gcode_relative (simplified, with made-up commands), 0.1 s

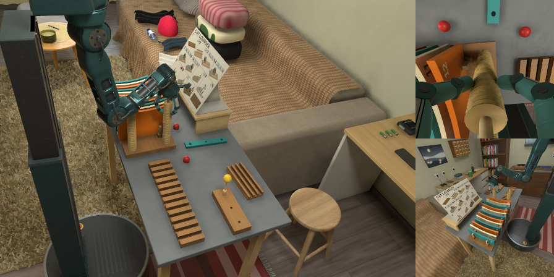R 395 211 989, 0 -1 -100, -50 -87 1, 37, tips 0 -27 152, 24 14 152, -23 13 152. Base. Camera 27 -1074 2014, 31 68 -66, 94 -32 11

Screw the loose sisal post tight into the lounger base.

G91 G1 X0.1 Y-0.5 Z0.0 A-0.1 B0.1 C11.8 S23.0
M100 (thumb) 0.0 6.3 -1.6
M100 (index) -8.5 -5.2 -3.1
M100 (middle) 8.6 -5.3 -3.1
